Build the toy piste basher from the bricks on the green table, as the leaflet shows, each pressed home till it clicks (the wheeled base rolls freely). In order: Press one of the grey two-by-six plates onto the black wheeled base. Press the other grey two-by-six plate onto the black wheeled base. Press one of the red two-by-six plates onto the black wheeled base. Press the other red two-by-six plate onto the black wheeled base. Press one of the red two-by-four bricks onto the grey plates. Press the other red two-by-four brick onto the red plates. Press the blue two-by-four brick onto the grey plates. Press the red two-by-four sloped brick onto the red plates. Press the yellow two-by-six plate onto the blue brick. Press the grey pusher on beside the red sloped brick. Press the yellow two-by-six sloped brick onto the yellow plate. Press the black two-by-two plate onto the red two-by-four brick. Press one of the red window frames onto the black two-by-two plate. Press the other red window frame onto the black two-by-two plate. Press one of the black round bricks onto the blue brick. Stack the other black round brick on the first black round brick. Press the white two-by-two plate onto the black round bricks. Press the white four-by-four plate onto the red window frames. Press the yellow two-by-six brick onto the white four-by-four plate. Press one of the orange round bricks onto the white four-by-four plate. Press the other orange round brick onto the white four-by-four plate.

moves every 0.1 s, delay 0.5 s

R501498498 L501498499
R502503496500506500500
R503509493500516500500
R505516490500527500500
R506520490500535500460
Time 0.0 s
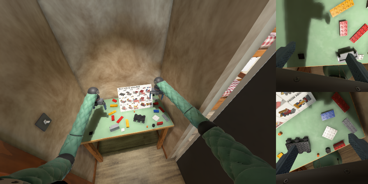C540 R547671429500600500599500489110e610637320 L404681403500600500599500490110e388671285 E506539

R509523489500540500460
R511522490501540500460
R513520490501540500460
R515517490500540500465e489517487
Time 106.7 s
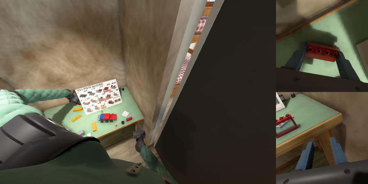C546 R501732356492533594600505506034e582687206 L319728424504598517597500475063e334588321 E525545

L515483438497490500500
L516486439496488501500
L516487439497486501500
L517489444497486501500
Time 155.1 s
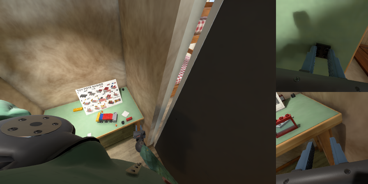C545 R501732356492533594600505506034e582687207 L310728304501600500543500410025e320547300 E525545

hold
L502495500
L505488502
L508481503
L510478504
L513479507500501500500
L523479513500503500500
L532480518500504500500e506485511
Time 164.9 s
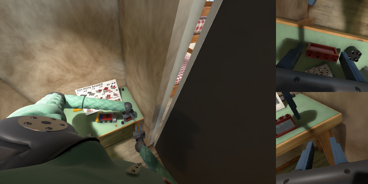C546 R500732355492533594600505506034e580687206 L477724370500600500409500459079e365618344 E525545

L500499499501500500490
hold
L500498499
L498487499500500500500
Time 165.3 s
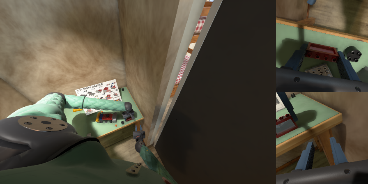C545 R500732356492533594600505506034e580687206 L477724370500600499409500459063e365618344 E525545

L494471499500499500500
L482461500500491500500
L466460500500481500500
L453466501499474500500
L446474502499470500500
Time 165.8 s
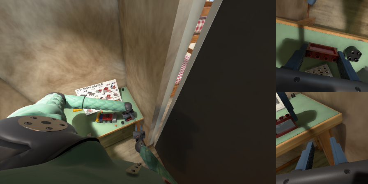C545 R500732356492533594600505506034e580687206 L477724370500600500409500459063e365618344 E525545

L442481503500469500500
L441486502500469501500
L442489502500469501500
L442491502500469500500
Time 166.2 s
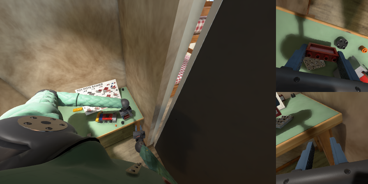C546 R500732355492533594600505506034e580687206 L469711370500600500415501447063e356608341 E525545

L444493502500469500500
L449497501500469500500
L461505501500475500500
L474513500500484501500
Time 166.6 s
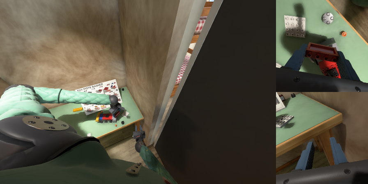C545 R501732356492533594600505506034e581687206 L446703372500600500446500416063e341590333 E525545

L486513500500492501500
L495505499
L499500499
L500498498500500500500
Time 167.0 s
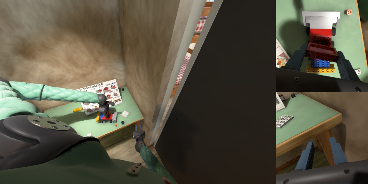C545 R501732356492533594600505506034e581687206 L422701373501600500489500401063e332572325 E525545

hold
hold
L501501499
L501505499500500499500
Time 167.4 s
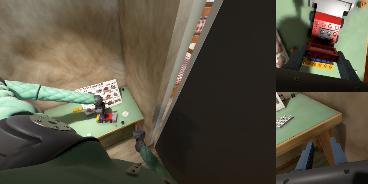C545 R501733356492533594600505506034e581687206 L415705374500600500504500400063e331570324 E525545

L502506498
L502504498
L503502499
L502502499
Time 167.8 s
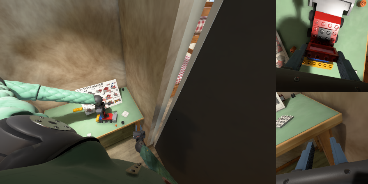C545 R501732356492533594600505506034e581687206 L415705374500600500504500400063e331570324 E525545

L501502499
L500501498
L500500499
hold
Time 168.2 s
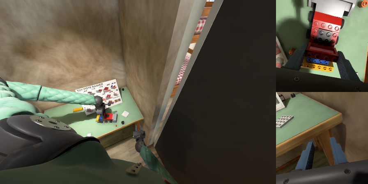C545 R501732356492533594600505506034e581687206 L415708373501600500504499400063e331572324 E525545

hold
L501498499
L501496499
L501496498
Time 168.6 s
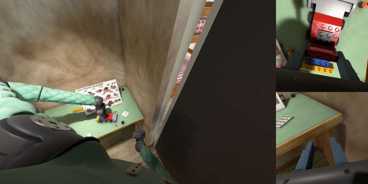C545 R501732356492533594600505506034e581687206 L415709373501600500504500400063e331573324 E525545

hold
hold
hold
L501500499
L500501499
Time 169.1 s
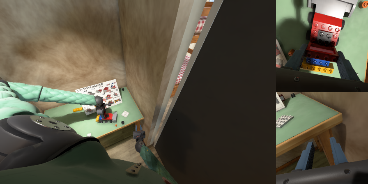C545 R501732356492533594600505506034e581687206 L415708373501600500504500400063e331573324 E525545

L500501499
L500500500
hold
L501501500
L501505499
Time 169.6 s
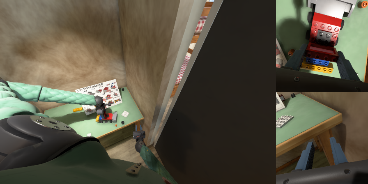C545 R501732356492533594600505506034e581688206 L416709373501600500504500400063e332573324 E525545

L500510499
L499511499
L499512499
hold
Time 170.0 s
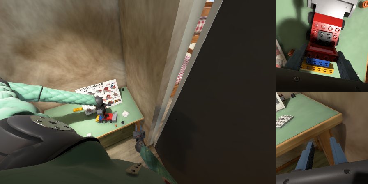C545 R501732356492533594600505506034e581687206 L415709374501600500504500400063e332573324 E525545

hold
L498505499
L498499499
L499498499
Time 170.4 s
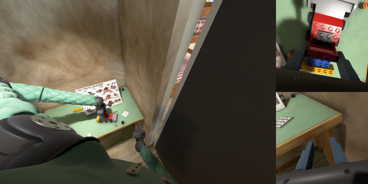C545 R500733356492533594600505506034e580688208 L415710375501600500504500400063e332575326 E525545

hold
hold
hold
hold
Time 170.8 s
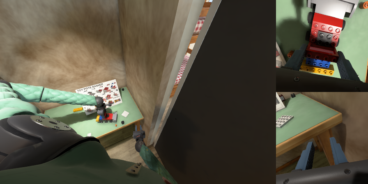C545 R500733357492533594600505506034e580688208 L415710374501600500504499400063e331574325 E525545

hold
L500498499500500500510
hold
hold
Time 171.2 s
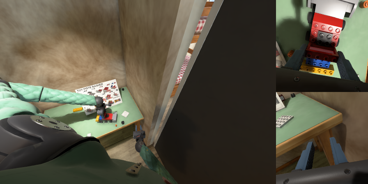C545 R501732356492533594600505506034e581687206 L416710374501600499504499400063e332574324 E525545

hold
L501491498
L501478498
L502465497
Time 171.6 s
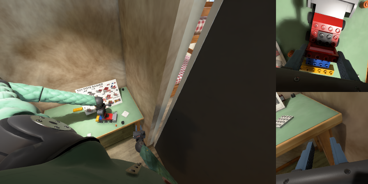C545 R501732356492533594600505506034e581687206 L415710374501600500504499400068e332574324 E525545

L504459494
L514465485498504498500
L531483474495509494500
L537495466494511492500
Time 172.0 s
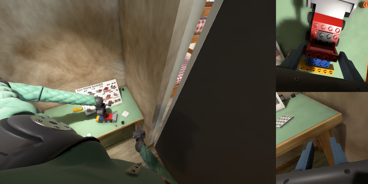C545 R501732356492533594600505506034e581687206 L415709373501600499504499400073e332573324 E525545

L529497466495510492500
L517494473497507494500
hold
L501498496
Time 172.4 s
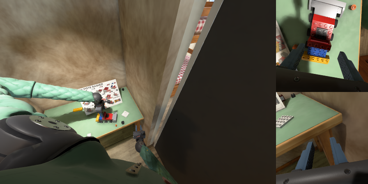C545 R501732356492533594600505506034e581687206 L418695371502600499502499400073e329564322 E525545

hold
hold
R495483498498501500500
R490465498496501499500e502499509
